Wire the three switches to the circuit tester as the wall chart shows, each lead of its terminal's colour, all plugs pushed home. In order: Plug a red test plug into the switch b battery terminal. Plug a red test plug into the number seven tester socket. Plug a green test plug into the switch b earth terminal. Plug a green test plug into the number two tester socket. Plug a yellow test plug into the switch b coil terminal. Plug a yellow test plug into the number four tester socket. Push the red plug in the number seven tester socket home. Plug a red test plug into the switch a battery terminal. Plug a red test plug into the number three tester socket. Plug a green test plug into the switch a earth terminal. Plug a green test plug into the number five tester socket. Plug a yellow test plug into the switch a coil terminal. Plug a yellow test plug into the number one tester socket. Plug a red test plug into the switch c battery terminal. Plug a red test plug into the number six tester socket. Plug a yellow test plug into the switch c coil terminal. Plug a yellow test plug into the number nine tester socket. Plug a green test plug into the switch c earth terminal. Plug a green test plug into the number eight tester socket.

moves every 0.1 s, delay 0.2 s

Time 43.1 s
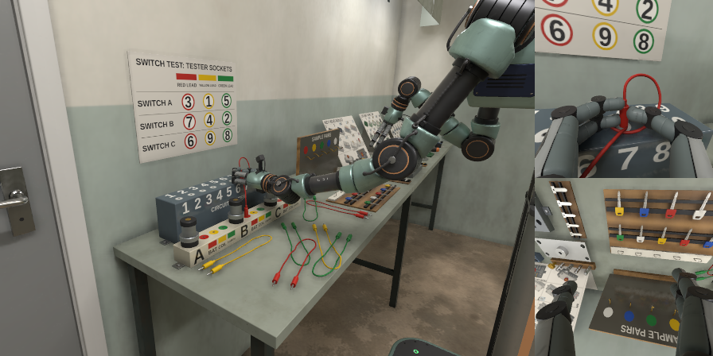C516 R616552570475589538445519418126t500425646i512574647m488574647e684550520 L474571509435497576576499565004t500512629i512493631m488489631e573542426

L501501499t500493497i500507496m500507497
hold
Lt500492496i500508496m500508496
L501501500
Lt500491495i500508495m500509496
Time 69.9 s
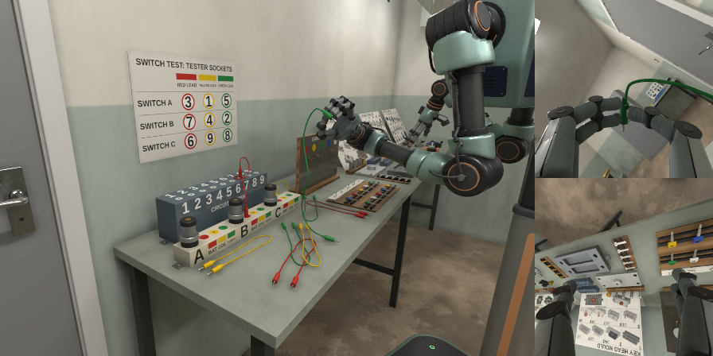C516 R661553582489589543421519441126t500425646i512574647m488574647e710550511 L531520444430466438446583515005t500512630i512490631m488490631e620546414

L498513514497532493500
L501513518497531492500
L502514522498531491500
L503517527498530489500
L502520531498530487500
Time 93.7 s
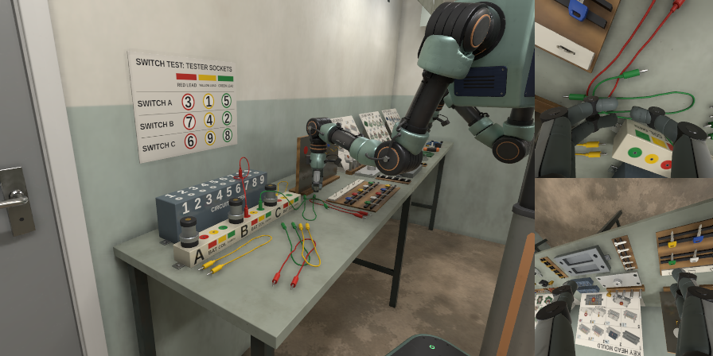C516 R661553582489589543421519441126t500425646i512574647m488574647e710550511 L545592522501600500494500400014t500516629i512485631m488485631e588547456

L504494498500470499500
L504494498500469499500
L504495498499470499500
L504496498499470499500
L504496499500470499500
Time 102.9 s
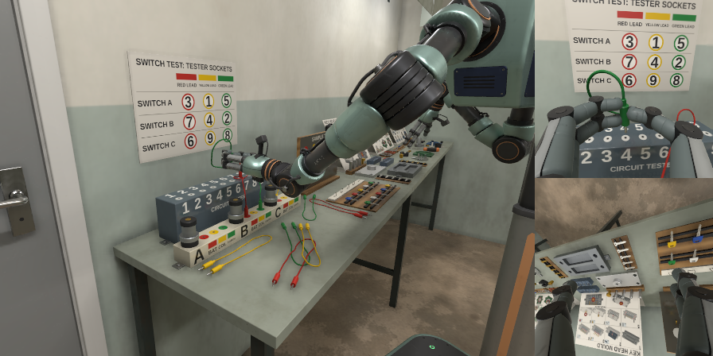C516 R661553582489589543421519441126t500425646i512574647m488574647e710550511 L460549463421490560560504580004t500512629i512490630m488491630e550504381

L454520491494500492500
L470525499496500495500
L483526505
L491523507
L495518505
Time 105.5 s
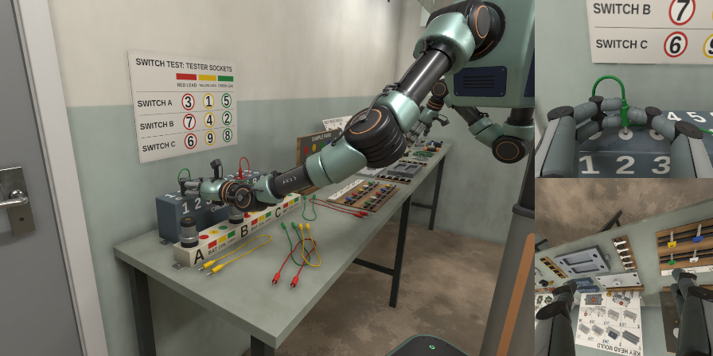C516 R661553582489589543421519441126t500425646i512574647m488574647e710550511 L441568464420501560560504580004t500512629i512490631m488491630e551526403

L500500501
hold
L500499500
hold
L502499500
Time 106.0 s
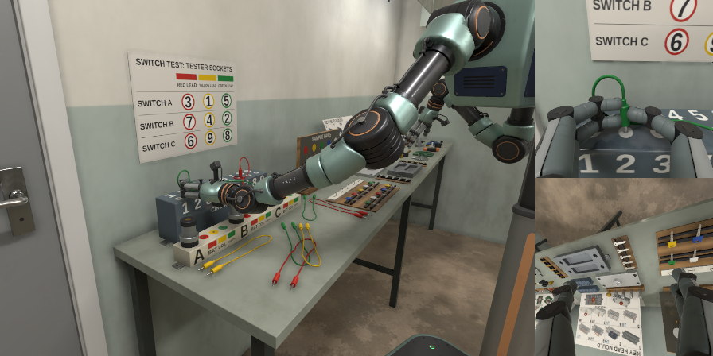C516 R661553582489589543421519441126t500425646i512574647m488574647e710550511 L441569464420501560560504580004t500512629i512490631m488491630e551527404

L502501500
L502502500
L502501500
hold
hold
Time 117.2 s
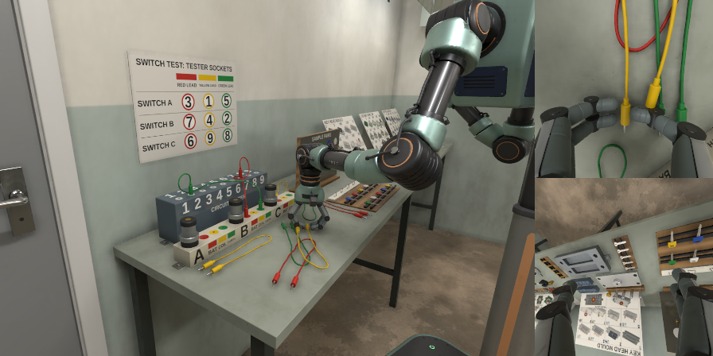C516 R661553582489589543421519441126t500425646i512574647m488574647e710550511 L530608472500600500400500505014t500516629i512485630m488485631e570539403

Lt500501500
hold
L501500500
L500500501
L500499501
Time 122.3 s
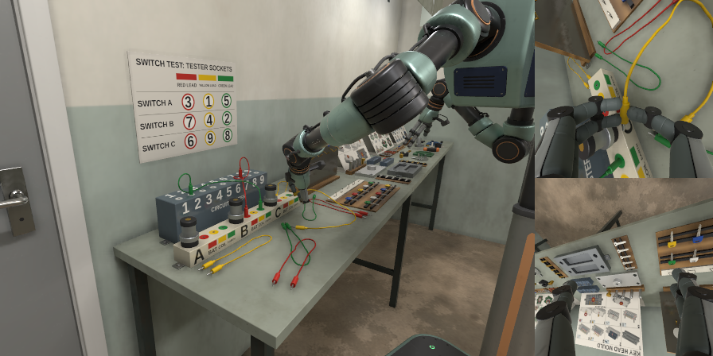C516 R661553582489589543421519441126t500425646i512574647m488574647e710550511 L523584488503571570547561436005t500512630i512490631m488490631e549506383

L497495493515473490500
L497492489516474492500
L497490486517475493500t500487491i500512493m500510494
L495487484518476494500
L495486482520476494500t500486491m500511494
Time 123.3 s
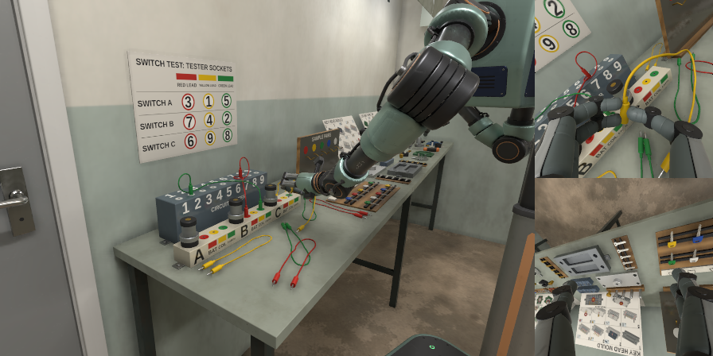C516 R661553582489589543421519441126t500425646i512574647m488574647e710550511 L515575476449530581582546534005t500512630i512490631m488490631e564505371

L485494486523480493500
L477501491524481494500
L470509498524482495500
L467519508518488497500
L466526516510493498500
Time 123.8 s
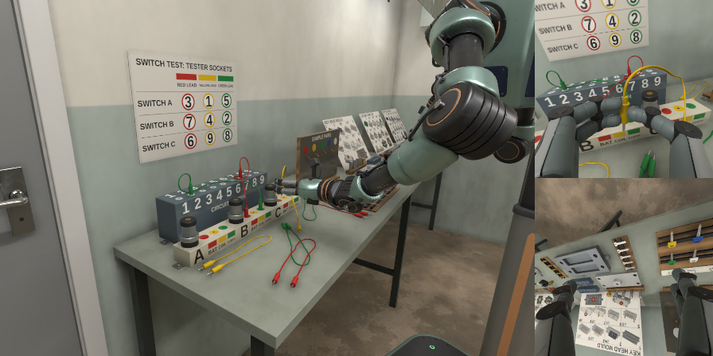C516 R661553581489589543421519441126t500425646i512574647m488574647e710550511 L505572468424506565565512575005t500512630i512490631m488490631e579523376

L470526518
L477521515
L484515511
L489509507
L495504503500500500500
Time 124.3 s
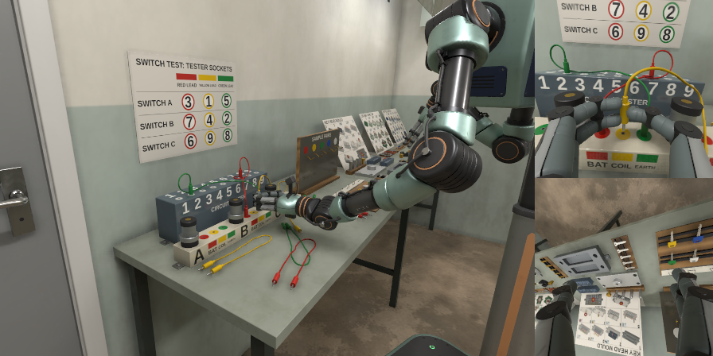C516 R661553582489589543421519441126t500425646i512574647m488574647e710550511 L488585477419500558558500581005t500512630i512490631m488490631e580538395

hold
hold
hold
hold
hold
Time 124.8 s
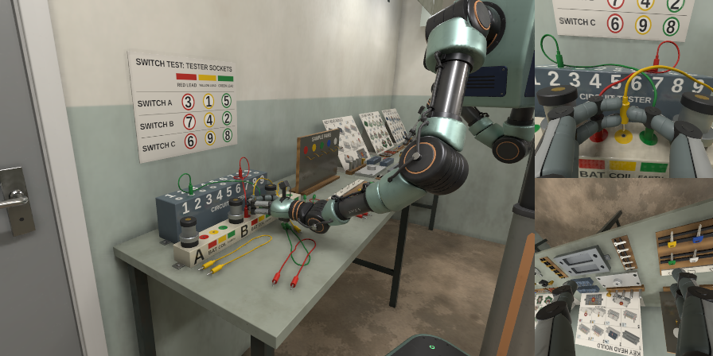C516 R661553582489589543421519441126t500425646i512574647m488574647e710550511 L487586478419500558558500581005t500512630i512490631m488490631e579539397

L501501500
L501504500
L502505500
L501504500
L500503500
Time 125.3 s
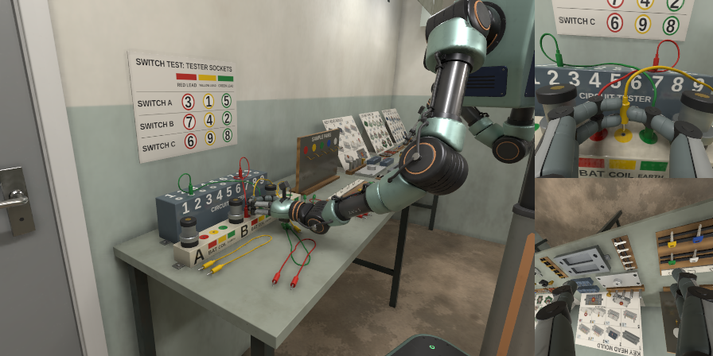C516 R661553582489589543421519441126t500425646i512574647m488574647e710550511 L487587478419500558558500581005t500512630i512490631m488490631e579540399

L500503500
L500502500
L499502500
L498502501
L498503501
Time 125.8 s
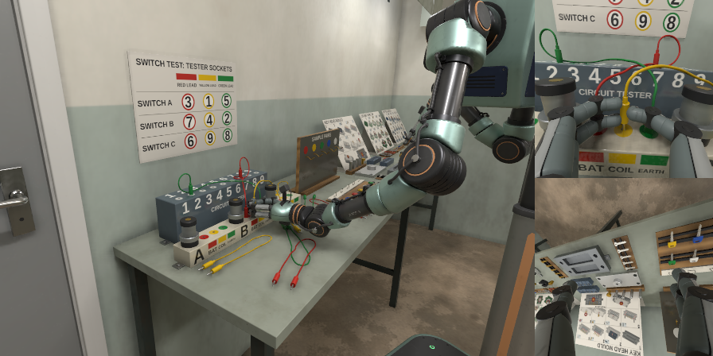C516 R661553582489589543421519441126t500425646i512574647m488574647e710550511 L487589478419500558558500581005t500512630i512490631m488490631e579541400

hold
L499504500
L500505500
L500506500
hold
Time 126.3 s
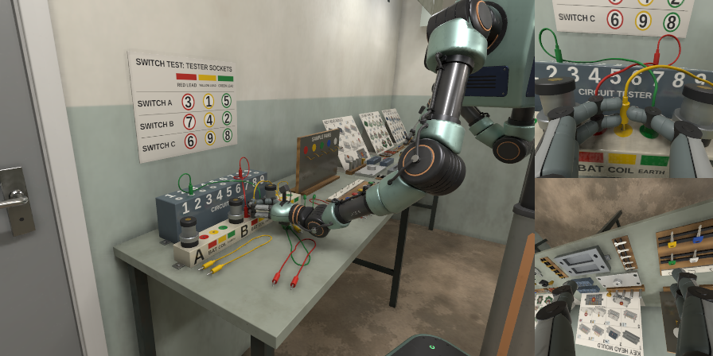C516 R662553581489589543421519441126t500425646i512574647m488574647e710550511 L487590478419500558558500581005t500512630i512490631m488490631e579541401

hold
hold
hold
hold
L499506500
L499510500
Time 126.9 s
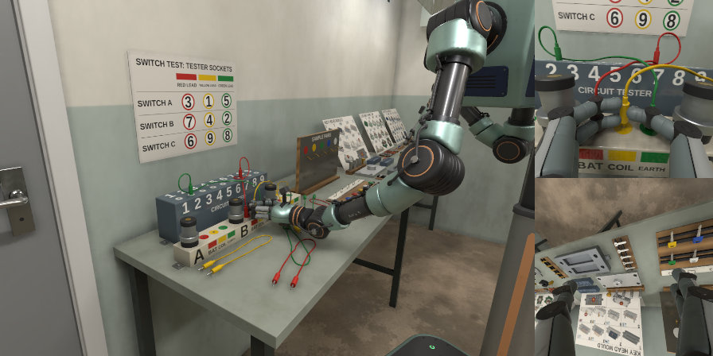C516 R662553581489589543421519441126t500425646i512574647m488574647e710550511 L487590478419500558558500581005t500512630i512490631m488490631e580541401

L499512500
L499513500
L499515500
L498517500m500513491
L499517499
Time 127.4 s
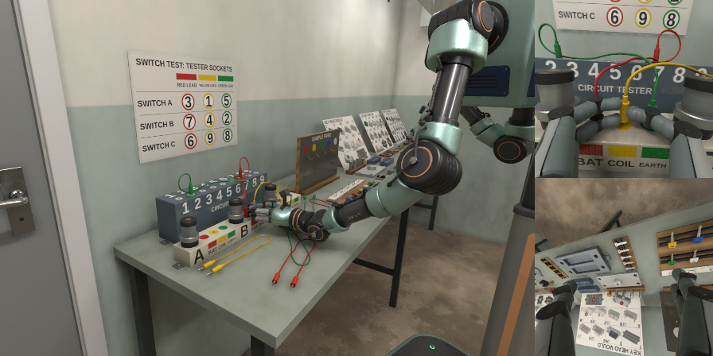C516 R662553581489589544421519441126t500425646i512574647m488574647e710550511 L487592478419498558558500581005t500512630i512490631m488490631e579542404

L500517499
L499517499
L498516499
L498511499
L498505499
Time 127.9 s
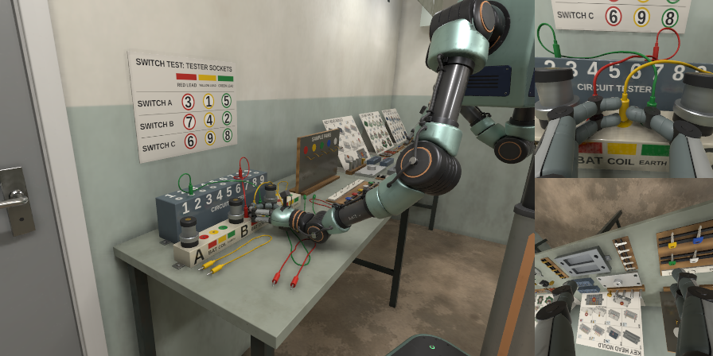C516 R663553581489589544421519441126t500425646i512574647m488574647e710550511 L487593478419498558558502581005t500511630i512489632m488489632e579543405

L499502499501500497500
L499500499
hold
L499500500
hold
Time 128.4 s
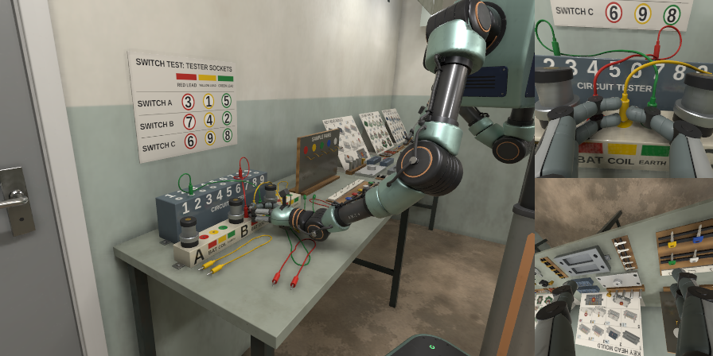C516 R662553582489589543421519441126t500425646i512574647m488574647e710550511 L487593478419501558558501581005t500511630i512489632m488489632e580542402

L499500500
Lt500488492i500511494m500511494
Lt500496497i500504498m500504498
Lt500501500i500499500m500499500
Lt500502500i500498500m500497500
Lt500504500i500496500m500496500
Lt500505500i500495500m500494500
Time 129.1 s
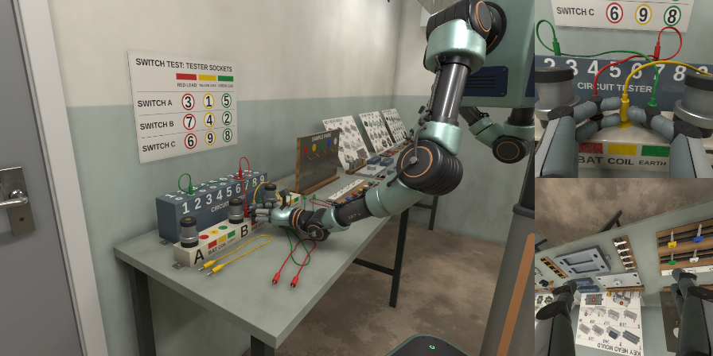C516 R662553582489589543421519441126t500425646i512574647m488574647e710550511 L487592478419501558558500581006t500512630i512489632m488489631e580542403

Lt500509500i500494499m500490500
Lt500509501m500490500
Lm500491500
Lt500505501m500493500
L500500499
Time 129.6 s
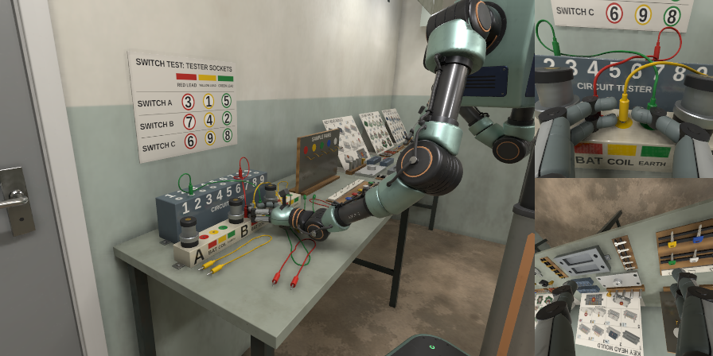C516 R662553582489589543421519441126t500425646i512574647m488574647e710550511 L487592478419501558558500581020t500519629i512482631m488483630e580542402

L504500496t500503501m500496501
L510499493
L519497487t500499501m500499501
L527495481t500497500m500501501
L533489476m500502501
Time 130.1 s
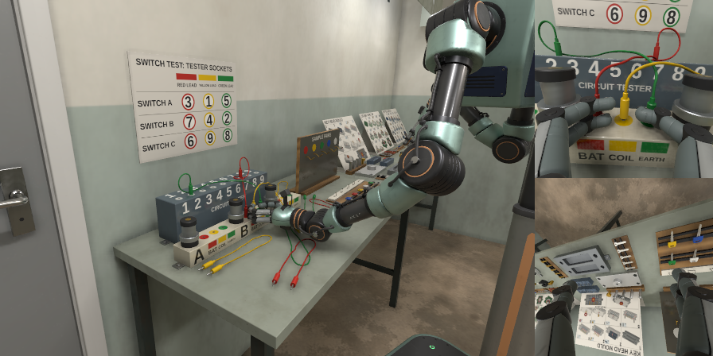C516 R661553582489589543421519441126t500425646i512574647m488574647e710550511 L491592476419501558558500581026t500523630i512482631m488477631e582541398

L538482475500501500500t500498500m500504500
L542475486496508499500m500504499
L544471502491516498500t500499500
L537474522488523497500
L530480536487528497500
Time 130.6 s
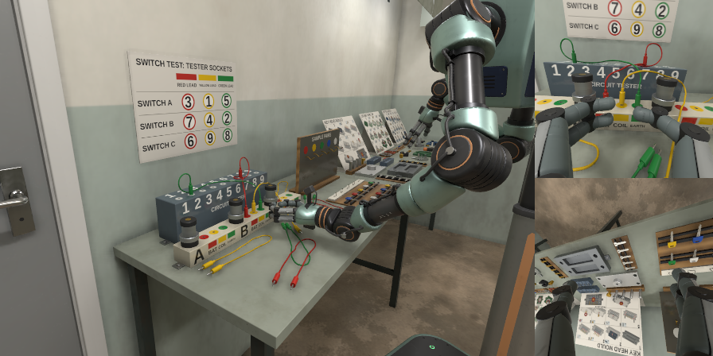C516 R661553581489589543421519441126t500425646i512574647m488574647e710550511 L511582468426507567567504574021t500520630i512482631m488481631e587527378

L522483544486530497500
L516485546484529497500
L510484547482528498500
L506483545481526499500
L501483534482520500500
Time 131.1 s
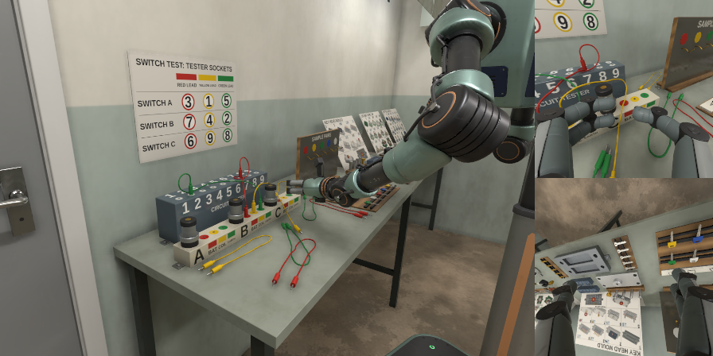C516 R661553582489589544421519441126t500425646i512574647m488574647e710550511 L523574490468532589595514529020t500519630i512482631m488482630e565513375

L496485521485512502500
L494486516486509502500
L493485516486509502500
L490482514483509502500
L485477511480509503500
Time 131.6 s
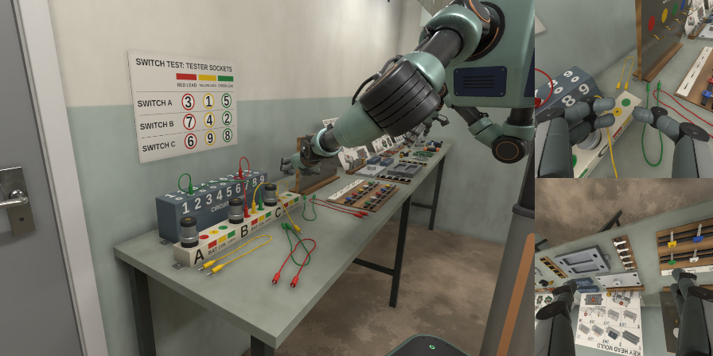C516 R661553582489589543421519441126t500425646i512574647m488574647e710550511 L522568503488555583598520501020t500519630i512482631m488482630e548506384

L480475504478509504500
L477475494477509505500
L474477484475510504500
L469484472473512504500
L465495462471514503500
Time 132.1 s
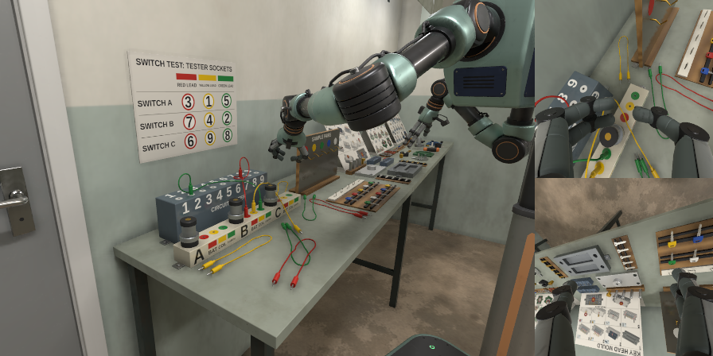C516 R661553582489589543421519441126t500425646i512574647m488574647e710550511 L512557504495581558594523476020t500519630i512482631m488482630e539507396

L465510457472514502500
L467521456473513501500
L474531462478511500500
L482537470483508500500
L490537481489505501500
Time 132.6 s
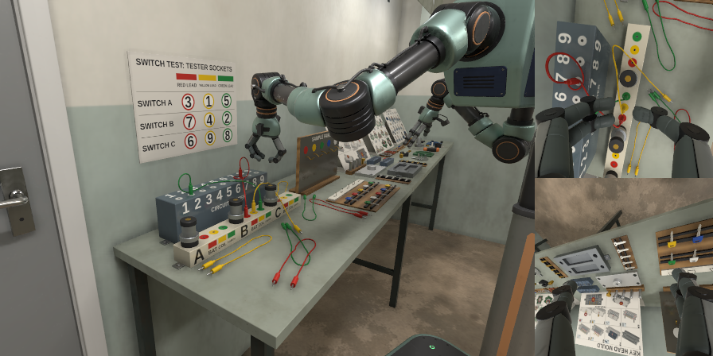C516 R661553582489589543421519441126t500425646i512574647m488574647e710550511 L492562482500599511583506445020t500519630i512482631m488482630e538517412

L496534490494502501500
L500527496
L501517499
L501508500
L501502500
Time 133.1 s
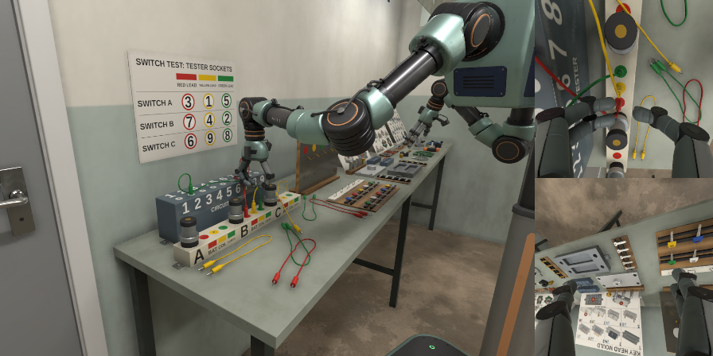C516 R661553582489589543421519441126t500425646i512574647m488574647e710550511 L489578477500600500581500441020t500519630i512482631m488482630e542524418

hold
hold
hold
hold
L501507500500501500500
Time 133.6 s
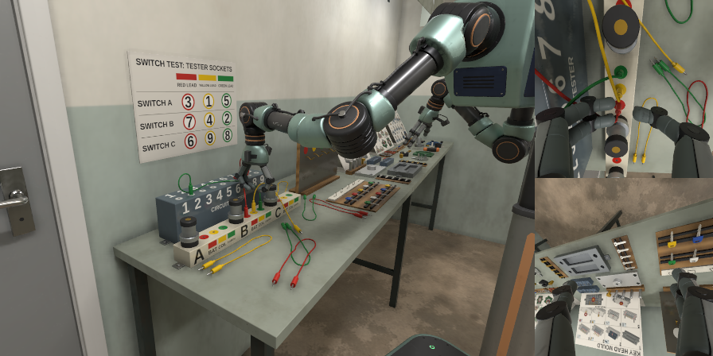C516 R661553582489589543421519441126t500425646i512574647m488574647e710550511 L489579477500600500581500441020t500519630i512482631m488482630e543524418

L501514500
L502518500
L501518500
L502515499
L501510499m500501500
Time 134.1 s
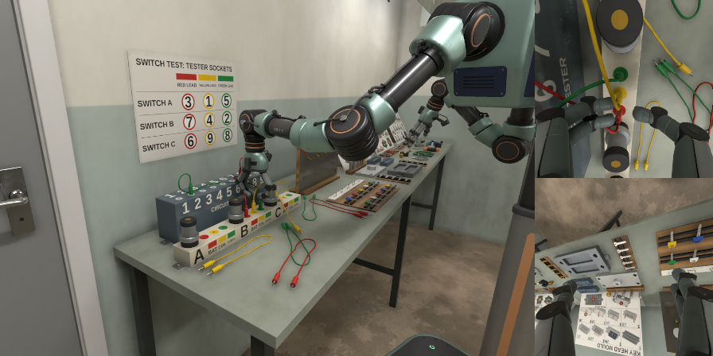C516 R661553582489589543421519441126t500425646i512574647m488574647e710550511 L489586477500600500580500440021t500519630i512482631m488481630e545527420

L501507498
L501504498
L501502497m500503500
hold
Lm500504500
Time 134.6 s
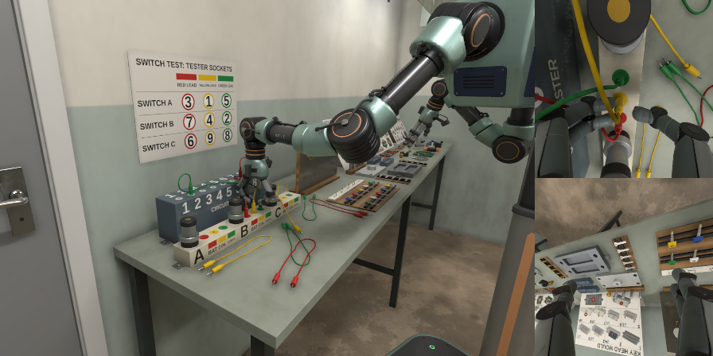C516 R661553582489589543421519441126t500425646i512574647m488574647e710550511 L489590477500600500580501440021t500519630i512482631m488480631e546528421

Lm500504499
Lt500496500i500504500m500506499
Lt500495500i500505500m500507499
Li500505500
Lt500497500i500505500m500506499
Lt500497500i500505500m500501499
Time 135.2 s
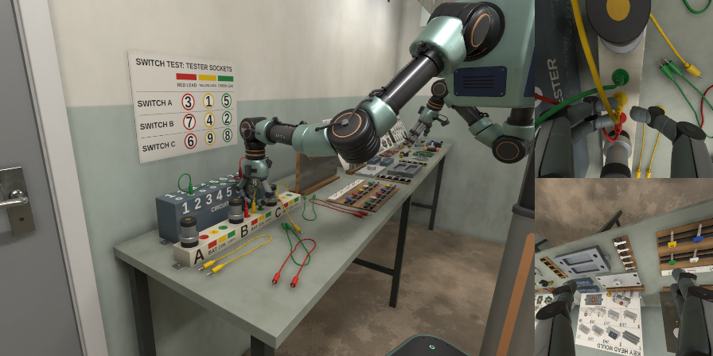C516 R661553582489589543421519441126t500425646i512574647m488574647e710550511 L489590477500600500580501440013t500515630i512486631m488484631e546528421

Lt500497500i500505500m500500499
Lt500497500i500505500
Lt500496500i500505500
Lt500496500i500505500
Lt500496500i500505500m500501500
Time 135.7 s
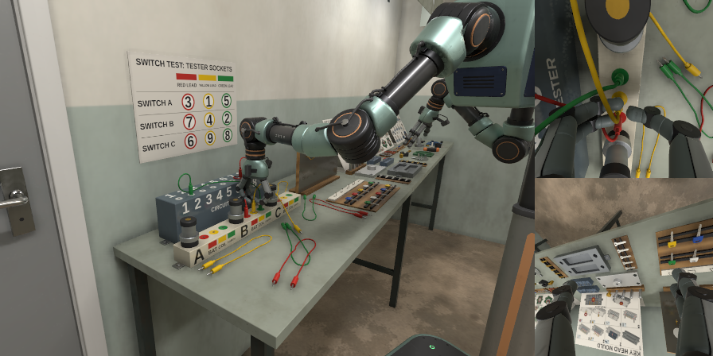C516 R661553582489589543421519441126t500425646i512574647m488574647e710550511 L489590477500600500580501440005t500510630i512493631m488483631e546528421

Lt500496500i500505500
Lt500496500i500504500
Lt500496499
Lt500495499
Lt500498498i500504498m500503499
Lt500494495i500508495m500508497
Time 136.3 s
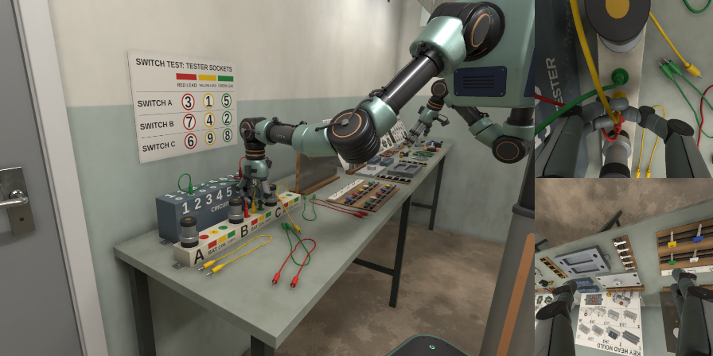C516 R661553582489589543421519441126t500425646i512574647m488574647e710550511 L489590477500600500580500440000t500505631i512497632m488482631e546528421

Lt500489490i500512492m500512494
Lt500486488i500514490m500514493
Lt500487490
Lt500489492m500507497
L501500498m500506498
hold
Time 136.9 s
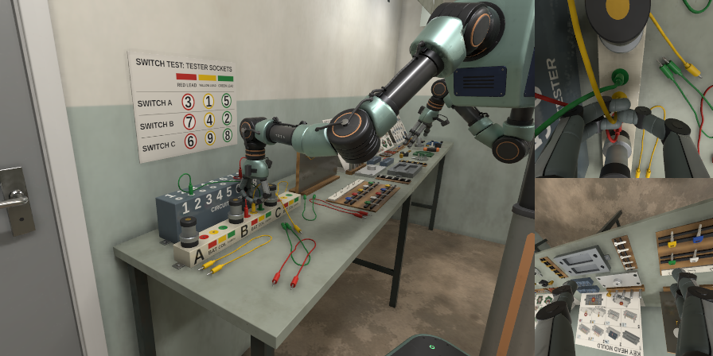C516 R661553582489589543421519441126t500425646i512574647m488574647e710550511 L489590477500600500580500440000t500500626i512500630m488491627e546528421

L501502498
L501504498t500490492m500507497
L501506498
L501508498t500490493
L501511498i500512493
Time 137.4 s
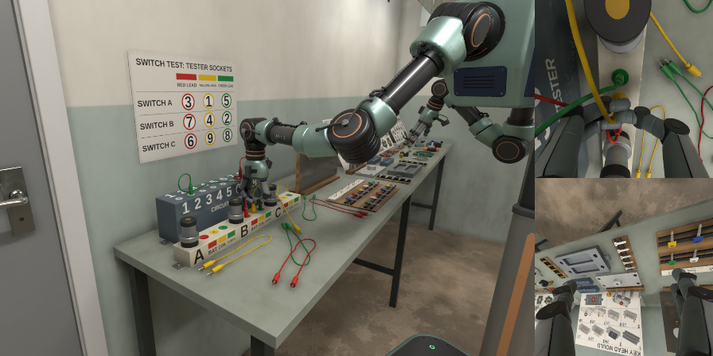C516 R661553582489589543421519441126t500425646i512574647m488574647e710550511 L489590477499600500580501440000t500499626i512500630m488491627e546528421

L501513498
L501515497t500491495
L502517496m500506498
hold
L500516496
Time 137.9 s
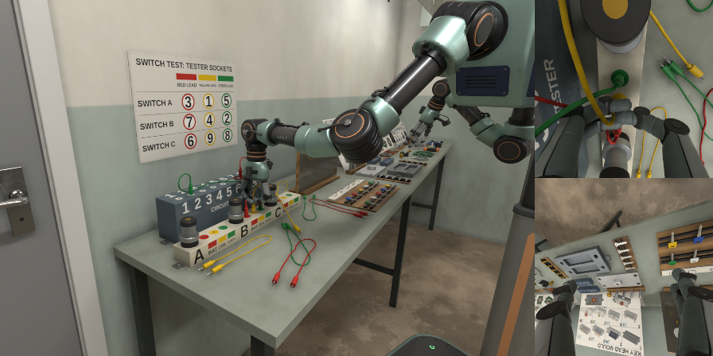C516 R662553582489589543421519441126t500425646i512574647m488574647e710550511 L489591477498600501580502440000t500498624i512501628m488492626e546529422

L499512497
L500512498
hold
hold
L499512498
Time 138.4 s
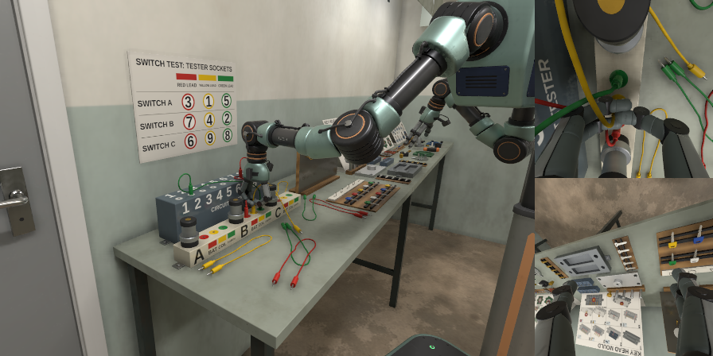C516 R662553582489589543421519441126t500425646i512574647m488574647e710550511 L489592477498600501580502440000t500498624i512501628m488492627e547529422

hold
hold
hold
hold
L499508498t500492496i500510494
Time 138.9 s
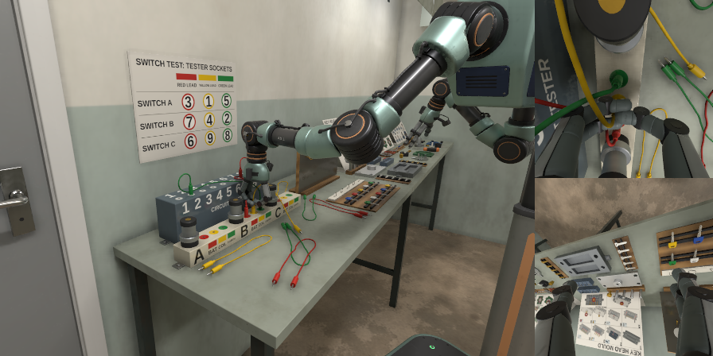C516 R662553582489589543421519441126t500425646i512574647m488574647e710550511 L489592477498600501580502440000t500498624i512501628m488492626e547529422

L500504498t500500501i500502498m500501500
L499501498t500514504i500489501m500493503
L500499499t500518506i500480502m500488504
L501498499t500522506i500481503m500488504
Lt500522506i500485503m500490503
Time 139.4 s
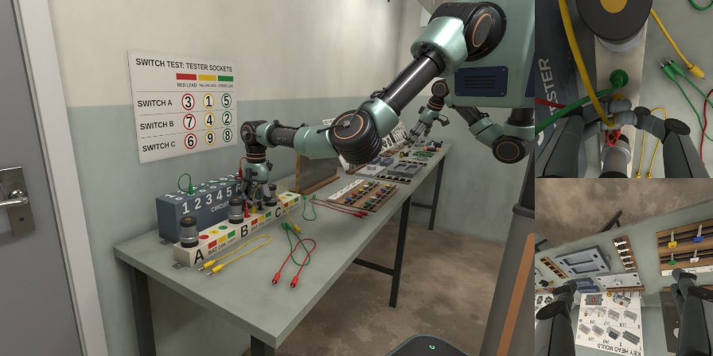C516 R661553582489589543421519441126t500425646i512574647m488574647e710550511 L489592477500600500580501440000t500502624i512499627m488489628e546529422

L501498499t500509502i500492502m500492502
L501498500t500501500
Li500499500
L501498500t500498499
L501496500
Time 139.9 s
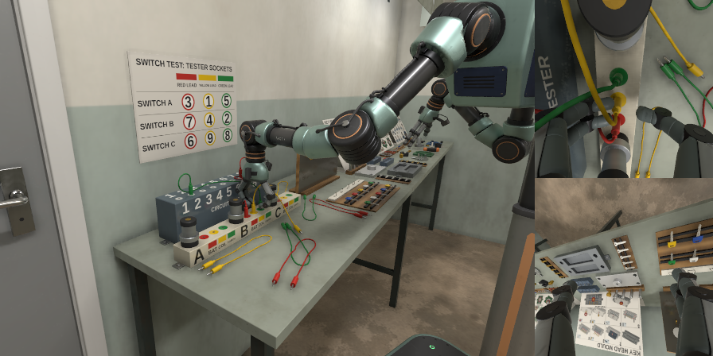C516 R661553582489589543421519441126t500425646i512574647m488574647e710550511 L489591477500600500580500440027t500523630i512480631m488477631e546529421

L501494500m500500501
L501491500m500501500
L501486500
L501481499m500502499
L501478499m500502499
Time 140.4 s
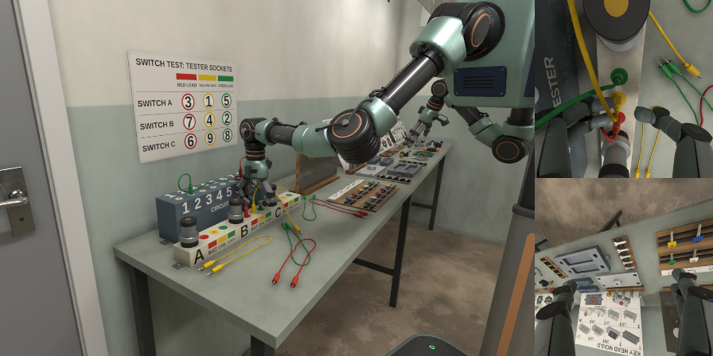C516 R661553582489589543421519441126t500425646i512574647m488574647e710550511 L489589477500600500580500440025t500521629i512480631m488477632e545527420

L501477499m500502499
L501479500
L501485500m500501500
hold
hold
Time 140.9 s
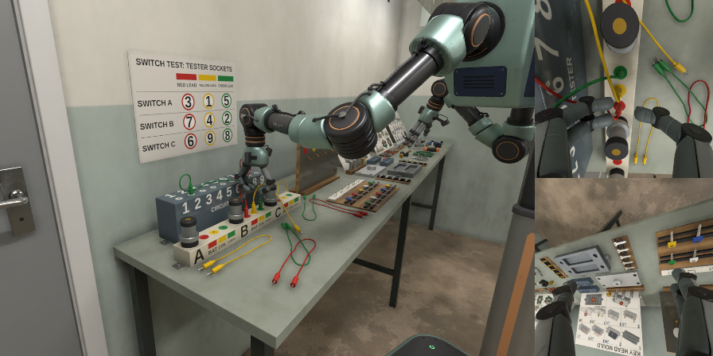C516 R661553582489589543421519441126t500425646i512574647m488574647e710550511 L489578477500600500580500440024t500521629i512480631m488479630e542524418

hold
L505489498499498500500t500495500i500505500m500505500
L511481496499494500500
L521485491499486500500t500499500i500501500m500502500
L530498488499479500500t500497499i500503499m500503499
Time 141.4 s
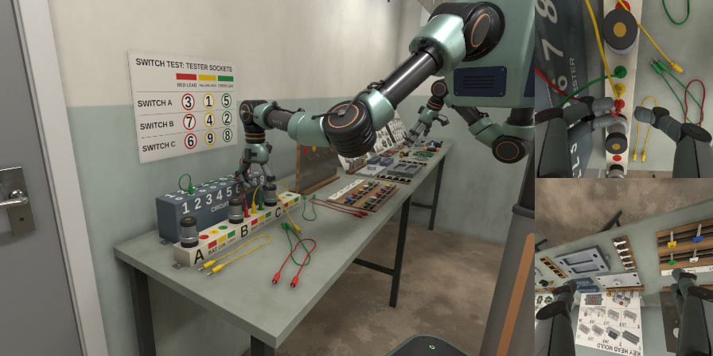C516 R661553582489589543421519441126t500425646i512574647m488574647e710550511 L490575476500600499581500442019t500519629i512482631m488482631e542522415

L536508486499473500500t500499500i500501500m500501500
L539515485500470500500t500497499i500504499m500504499
L539520485500469500500t500500501i500500501m500500501
L538523486501469500500
L534525488501471500500
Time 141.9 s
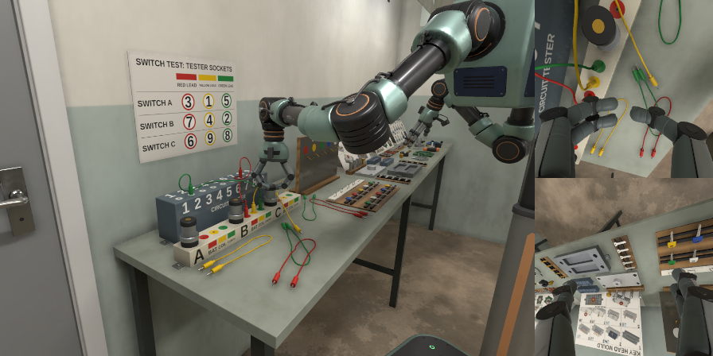C516 R661553581489589543421519441126t500425646i512574647m488574647e710550511 L506577469500600498598500482012t500516629i512486630m488486630e545517399

L529526489501474500500
L523526491501480500500
L517525494501486500500
L509521497501493500500
L503515499
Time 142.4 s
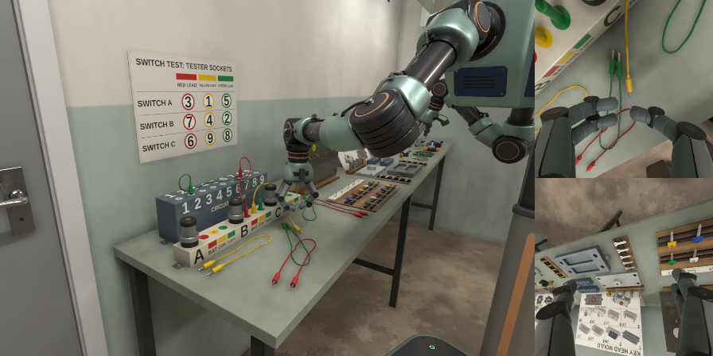C516 R661553582489589543421519441126t500425646i512574647m488574647e710550511 L522593463500600500595500530014t500516630i512485631m488485631e554521392

L501508499500500500500
hold
hold
hold
L501499500
